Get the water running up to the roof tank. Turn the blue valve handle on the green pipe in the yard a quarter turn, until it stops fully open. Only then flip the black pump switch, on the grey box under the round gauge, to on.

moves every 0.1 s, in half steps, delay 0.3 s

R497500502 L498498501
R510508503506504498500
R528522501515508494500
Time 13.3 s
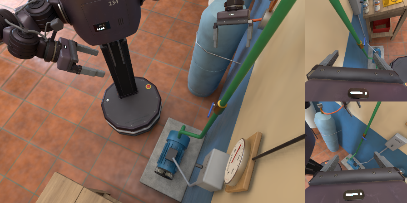C565 R452642350578561513536474410110e333637358 L570665383502566425414539533110e542635505

R543534501524512489500
R552540499529516489500
R554544499530518487500
R554544499530518487500
R553546498530518487500
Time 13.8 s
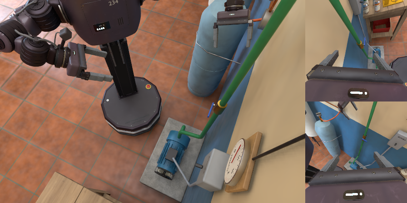C565 R460648349582555516528485405110e334639357 L571665383502566425414539533110e542635505

R552546499532518486500
R552544499532518486500
R553544498530518487500
R553546498530518487500
R553548498530518487500
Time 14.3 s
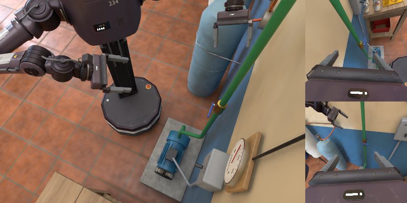C565 R475660349590540516512512401110e339648352 L571665383502566425414539533110e542635505

R552546499530518487500
R550546497530518487500
R550546497530518487500e539554496
R552546496530518487483
R552544496530518487500
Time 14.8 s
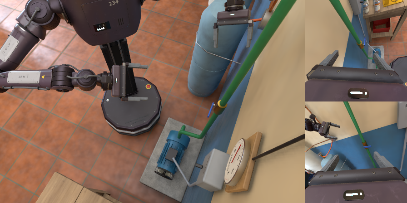C565 R491673348596526510499540408110e348662348 L571665383502566425414539533110e542635505

R550546497530518487466
R549546496530518487500
R551546495530518487460
R551544495530518487470
R551544495530518487467
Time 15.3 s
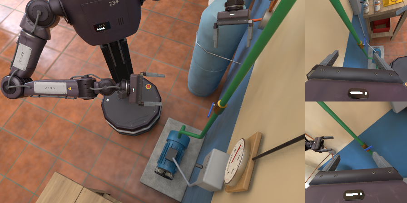C565 R506687347599514499490566425096e359678349 L571665383502566425414539533110e542635505

R552544493530518487500
R552544493530518487500
R551544492532518486500
R553542491530518487500
R553542491530518487500
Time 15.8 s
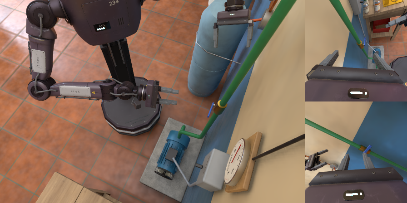C565 R521699345599504485489586450042e375694356 L571665383502566425414539533110e542635505

R554540489530518487500
R553540488532518489500
R555538487532518489500
R549534489527516490500
R538524491521512492500
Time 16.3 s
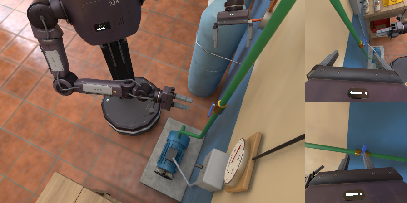C565 R537711342595500469494598479042e393705368 L571665383502566425414539533110e542635505

R521516495514508495500
R506504498
hold
hold
hold
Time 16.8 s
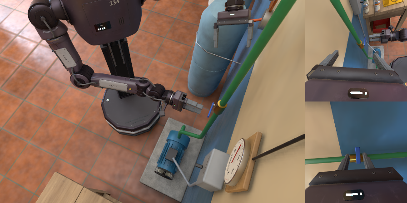C565 R548719340591500459500600500042e409707378 L571665383502566425414539533110e542635505

hold
hold
R496496501
hold
R496496501
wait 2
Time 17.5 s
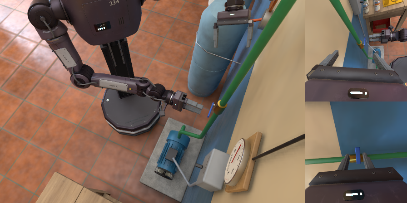C565 R548719340591500459500600500042e410707379 L571665383502566425414539533110e542635505

hold
Re504494485
Re503488473
R500500500e505486474
R512504493e522486483
R528508487502500499500
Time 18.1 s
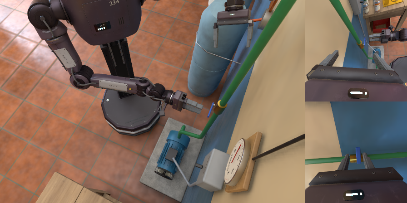C565 R548718340591500459500600500042e409707377 L571665383502566425414539533110e542635505

R538504484
R538502484499498498460
R528500487500500500460
R517498492500500500460e528484494
R508496497500500500463
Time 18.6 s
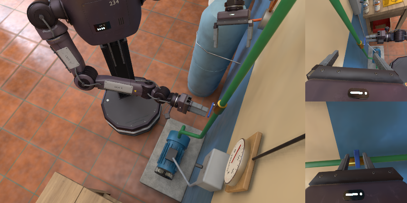C565 R555720337591500459500600500042e416703374 L571665383502566425414539533110e542635505

hold
hold
hold
hold
hold
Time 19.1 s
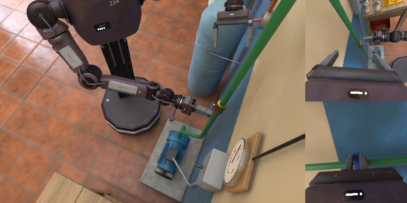C565 R559720335591500459500600500018e422700373 L571665383502566425414539533110e542635505

R497488500485500506500
R498480501470500513500
R498476501464500515500
R500476503462500516500
R501476504460500517500 L495498504
R502476506460500517500
R500476507462500516500
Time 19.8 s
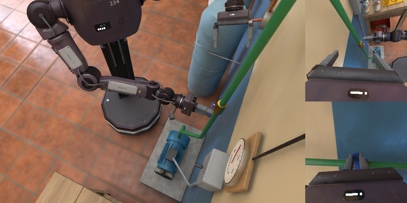C565 R559718336591500459493598484018e421699370 L571665383502566425414539533110e542635505

R502476509462500516500
R503476510462500516500
R503478510462500516500
R504478512462500516500
R505478514462500516500
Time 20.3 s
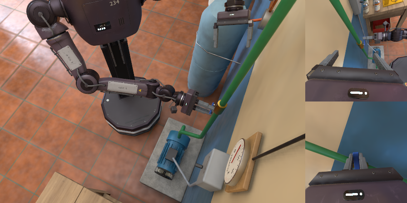C565 R559714337591500459478585452018e422696365 L571665383502566425414539533110e542635505

R504480515462500516500
R505480516462500516500
R505482516462500516500
R506482518462500516500
R506484518462498516500
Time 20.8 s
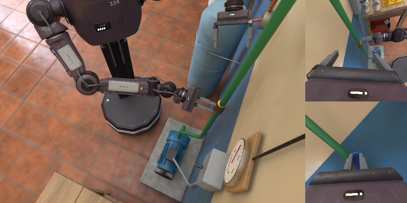C565 R560711340591501459467560428018e423692361 L571665383502566425414539533110e542635505

R507484520462498516500
R507486520462500516500
R507488520462500516500
R507490520462498516500
R508490521462498516500
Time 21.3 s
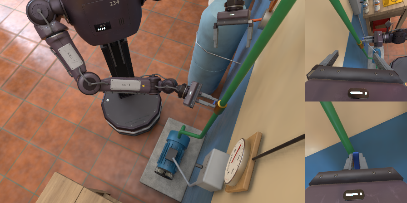C565 R562708343591501459460527412018e426687358 L571665383502566425414539533110e542635505

R508492521462498516500
R508494521464498515500
R508494524474498509500
L499498506
L500498507
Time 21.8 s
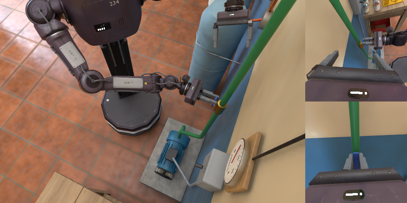C565 R564708347591501458459492409020e430683357 L570665383502566425414539533110e542635505

R508494524494496502500
R508494524496496501521
R507494520505496496500
R504492515516496491500
R500494507522496489500
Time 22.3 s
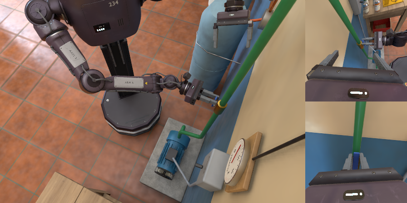C565 R564708347591500457458482411021e432682357 L570665383502566425414539533110e541635505

R491498492520498490500
R487500490514500495500
R485498494
R480500503 L494498499
R473498510
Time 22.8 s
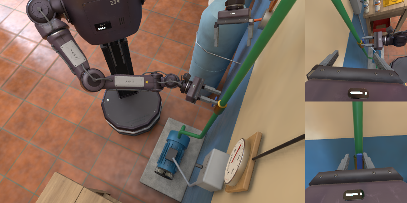C565 R565707349591499460460498409042e430684358 L571665385502566425414539532110e542635505

R463496517500500500500 L499496508
R451494511501502502460 L499496506
R436488488504506505460
R427482462505508506460e442482456
R432478438506508508500
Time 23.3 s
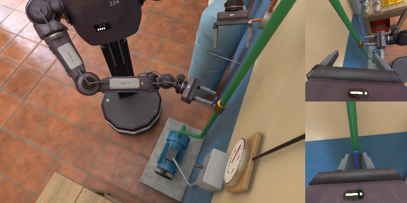C565 R558707349591500459459501409042e425684355 L571665383502566425414539533110e542635505

R440476422506510511500
R448474414506510511464
R456474411507510510500
R461474407508510511500
R464476405507510512500
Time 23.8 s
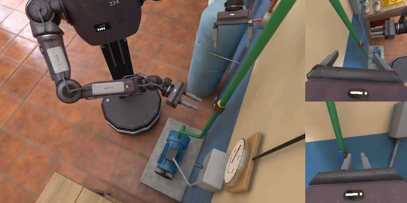C565 R541703336588509453452501412022e409680344 L570665383502566425414539533110e542635505

R466476403506510511500
R470478403507510510500
R473478403507510510500
R474478405507510512500
R478480414506508511500
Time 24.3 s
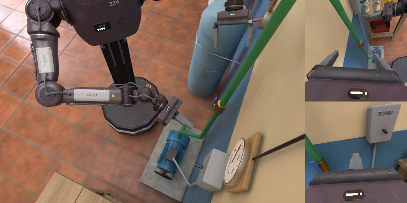C565 R532696310581521446444501417000e397673337 L571665383502566425414539533110e542635505

R482486429505508506500
R487490450502504503500
R492492469
R494496485
R496496495
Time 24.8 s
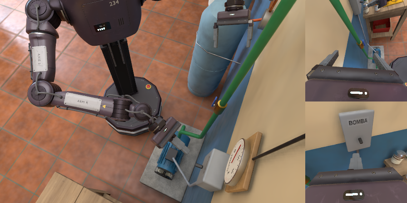C565 R526692286574531440437501422000e396667335 L571665383502566425414539533110e542635505

hold
hold
hold
hold
R508504491
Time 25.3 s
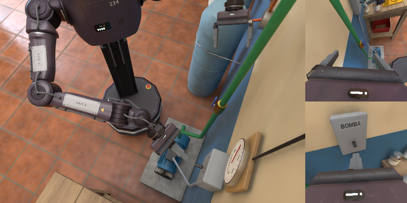C565 R526691281574532440437500422000e397666334 L571665383502566425414539533110e542635505

R521508482500502500500
R528510477
R528510477
R518502484
R507492492
R499482498
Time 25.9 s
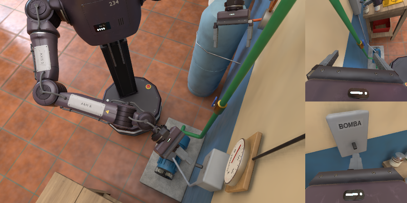C565 R529692278573532440437500423000e403666335 L571665383502566425414539533110e542635505

R497476500
R498474501
R500472500
R500482500
hold
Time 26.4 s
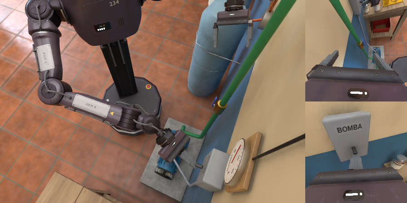C565 R533692275573533440436500423000e406665335 L570665383502566425414539533110e542635505

hold
hold
hold
R497498502
R497498502
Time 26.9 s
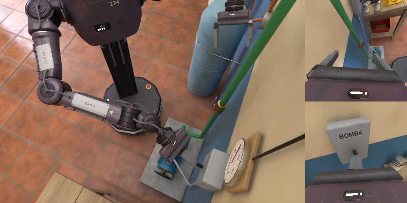C565 R533688275573532440436500423000e406663335 L571665383502566425414539533110e542635505

R495498504
hold
hold
hold
R486498511
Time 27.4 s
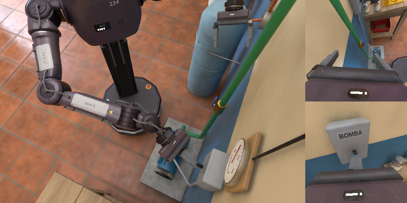C565 R533688275573532440436500423000e406663335 L571665383502566425414539533110e542635505

R472496523500500500540
R450488537500500500540
R433480550500500500540
R423476557500500500540
R426476558500500500540
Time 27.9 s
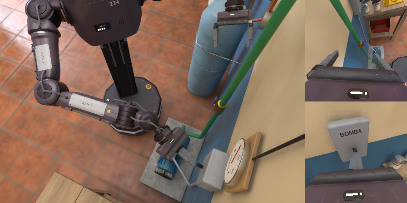C565 R530688277573532440436500423000e402664334 L571665383501566425414539533110e542635505

R442480546500500500540
R459486533500500500540 L498500501
R479492518500500500540
R492496506500500500530
hold
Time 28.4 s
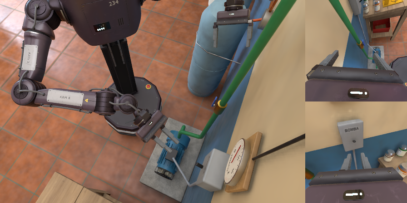C565 R512683290573532440436500423036e382664334 L570665384502566425414539533110e542635505

hold
hold
hold
hold
hold
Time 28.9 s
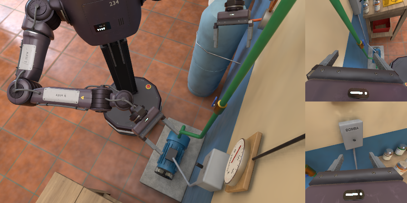C565 R510682292573532440436500423081e380664335 L571665383502566425414539533110e542635505

hold
hold
hold
hold
hold
